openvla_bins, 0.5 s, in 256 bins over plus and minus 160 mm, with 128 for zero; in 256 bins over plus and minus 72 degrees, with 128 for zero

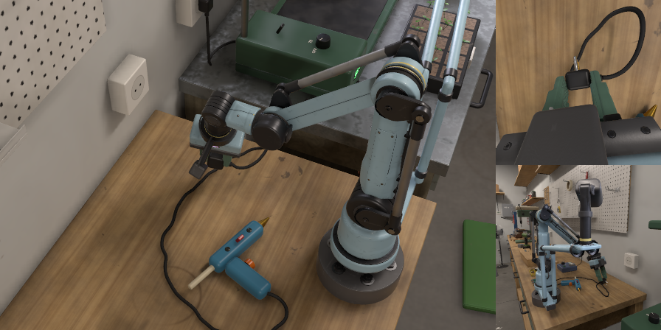R -61 -18 1419, -6 36 93, 98 22 -2, 33. Camera 1146, 2 -66 -75

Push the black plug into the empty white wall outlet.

101 95 122 100 86 133 1
